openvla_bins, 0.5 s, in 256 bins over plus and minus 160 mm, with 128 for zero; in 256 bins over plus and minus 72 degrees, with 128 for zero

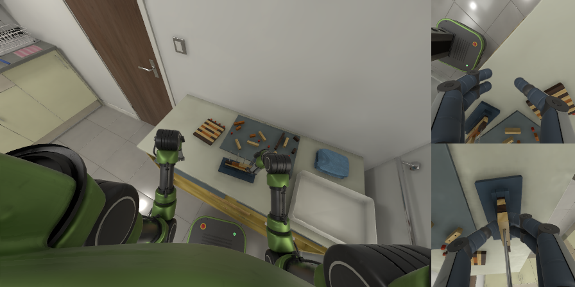R 186 122 758, -31 45 84, -36 76 -54, 12, tips 0 -14 145, 12 15 146, -12 16 147. L -181 50 737, 0 54 84, -19 -82 53, 35, tips 0 27 146, 12 -25 147, -12 -26 147. Base. Camera 801, 0 -54 -84

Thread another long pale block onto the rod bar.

128 128 129 128 128 128 0 128 126 129 128 130 129 128 130 129 128 128 128 128 128 128 72 128 128 128 128 128 128 128 128 128 128 128 128
